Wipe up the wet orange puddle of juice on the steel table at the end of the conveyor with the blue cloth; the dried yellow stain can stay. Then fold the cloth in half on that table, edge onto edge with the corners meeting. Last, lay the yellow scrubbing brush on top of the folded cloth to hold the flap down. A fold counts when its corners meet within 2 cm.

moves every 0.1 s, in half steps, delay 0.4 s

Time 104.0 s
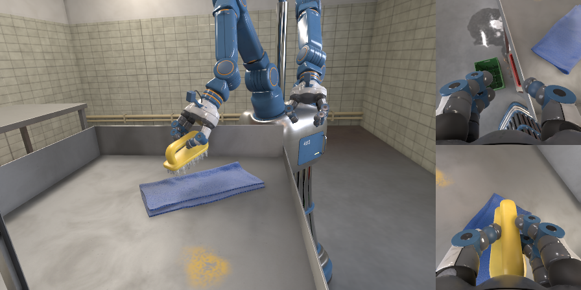C519 R480551415445572457426482565014t500480614i517518617m484516616e513456492 L566545441478577439406500534042t500533616i515468617m485468618e593458535

hold
R501508502497500504500
R503518501493500508500
R504530500490500511500
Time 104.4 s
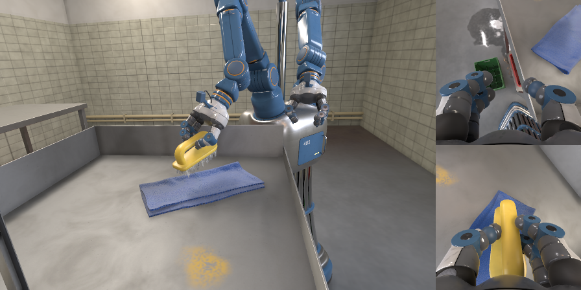C519 R484551415444572459427482566015t500480614i517518617m484517616e514456491 L566545441478577439406500534042t500533616i515468617m485468618e593458535

R507536501487500515500
R507534501487500515500
R506526499490500511500t500510495i491488493m507494497
R504522500
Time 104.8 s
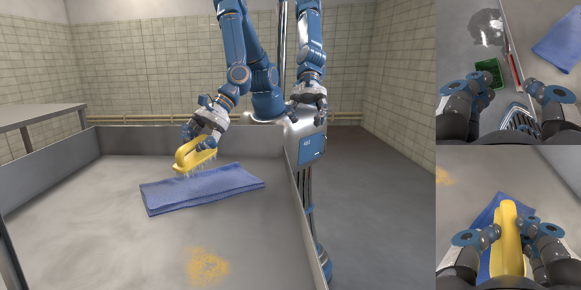C519 R485554415441568456428481567015t500480614i517518617m484517616e514457489 L566545441478577439406500534042t500533616i515468617m485468618e593458535

R501522502
R499520503
R499518503
R500510500i491487492
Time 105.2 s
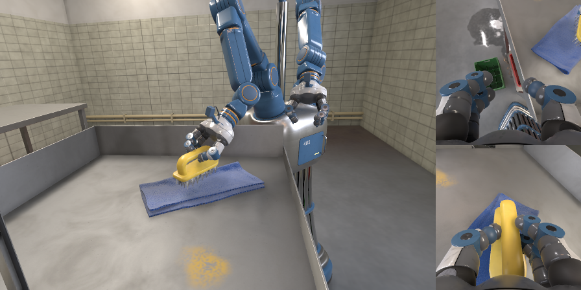C519 R486561415435558451430480569015t500480614i516518617m485517616e511464482 L566545441478577439406500534042t500533616i515468617m485468618e593458535

hold
R501500502
hold
Rt500507496i495489494m502495498
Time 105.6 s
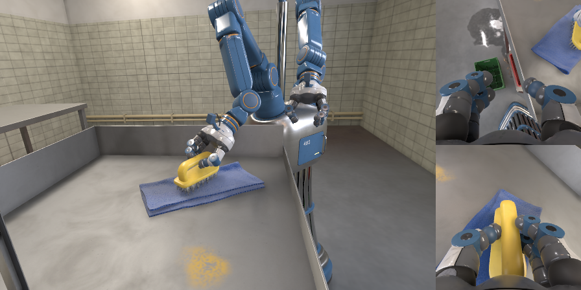C519 R486565415435558451430480569015t500480614i516518617m485517616e510467479 L566545441478577439406500534042t500533616i515468617m485468618e593458535

Rt500503499i498496498m502498499
R502498499t500499500i500501500m500501500
R502496499t500499500
R502496499t500498500i499502500m501502500
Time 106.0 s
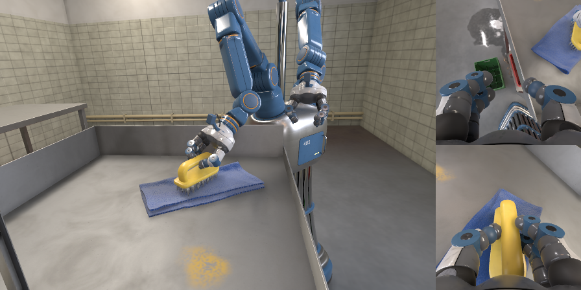C519 R486566415435558451430480569015t500480614i516518617m485517616e510467479 L566545441478577439406500534042t500533616i515468617m485468618e593458535

R502496499t500498500i499502500m501503500
R502496499498500501500t500494500i499508500m501508500
R502496499t500487501i499513500m501515500
R502498499t500485501i499515500m501518500
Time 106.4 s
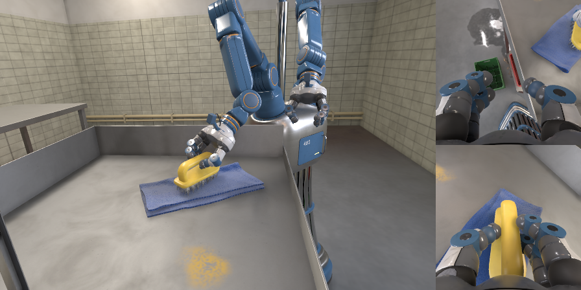C519 R486565415435558451430480569018t500478615i517520618m484518617e510467479 L566545441478577439406500534042t500533616i515468617m485468618e593458535

R502496499t500489501m501517500
R502494499t500494500m500508500
R503484501m500502500
R506470504
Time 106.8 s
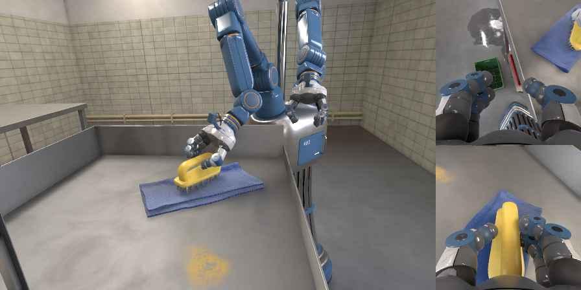C519 R487565414435558451430480569029t500473615i516525618m485524617e510467479 L566545441478577439406500534042t500533616i515468617m485468618e593458535

R508456507
R508446512501498497500
R509434515503492492500
R510426522505488487500
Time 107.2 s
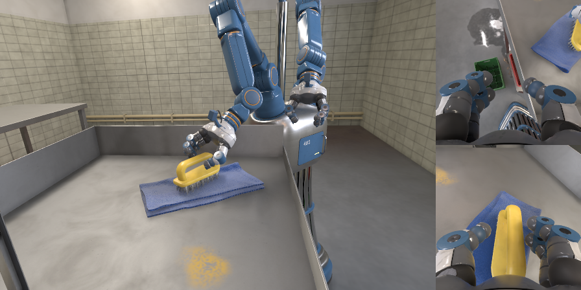C519 R487562414435558451430480569052t500463616i515536618m485537617e511466480 L566545441478577439406500534042t500533616i515468617m485468618e593458535

R512424525504488485500
R511428524504488485500
R508444516503490488500
R504464509501494493500
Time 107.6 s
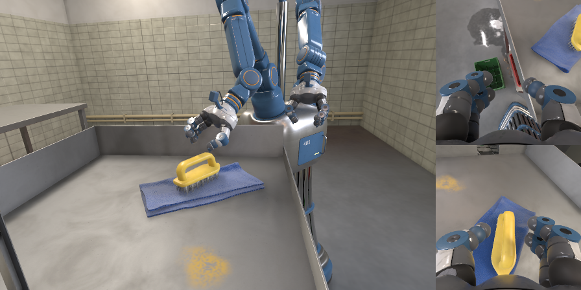C519 R489549417439561449427482566052t500462616i515537618m485537617e515456489 L566545441478577440406500534042t500533616i515468617m485468618e593458535

R502484504500496496500
hold
hold
hold
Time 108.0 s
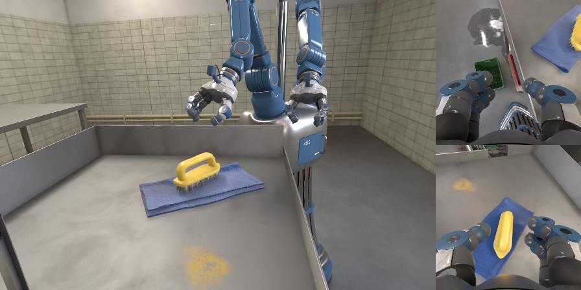C519 R492535422450568446420489559052t500462616i515537618m485537617e523446506 L567545441478577439406500534042t500533616i515468617m485468618e593458535

hold
hold
hold
hold
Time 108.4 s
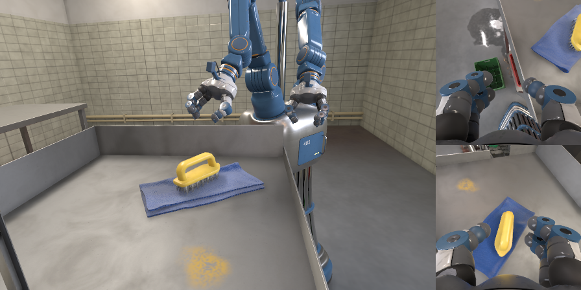C519 R492534422452568445419490558052t500462616i515537618m485537617e524445508 L566545441478577439406500534042t500533616i515468617m485468618e593458535

hold
hold
hold
hold
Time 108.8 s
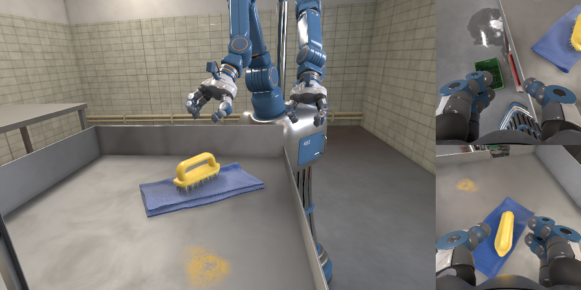C519 R492534422452568445419490558052t500462616i515537618m485537617e524445508 L566545441478577439406500534042t500533616i515468617m485468618e593458535

hold
hold
hold
hold
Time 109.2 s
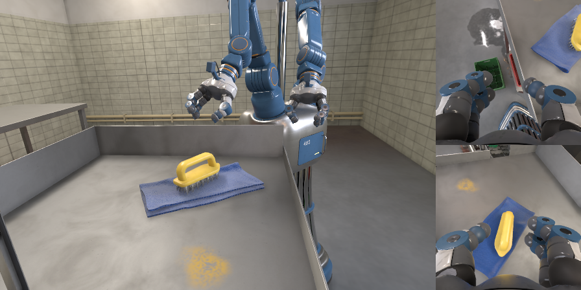C519 R492534422452568445419490558052t500462616i515537618m485537617e524445508 L566545441478577439406500534042t500533616i515468617m485468618e593458535

hold
hold
hold
hold
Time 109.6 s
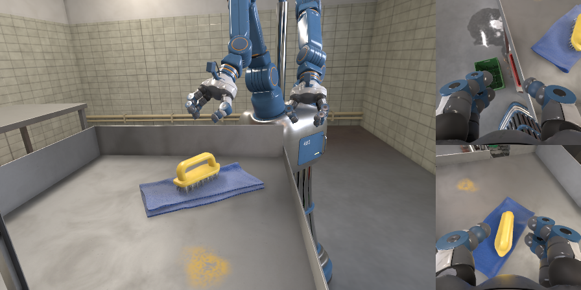C519 R492534422452568445419490558052t500462616i515537618m485537617e524445508 L566545441478577439406500534042t500533616i515468617m485468618e593458535

done
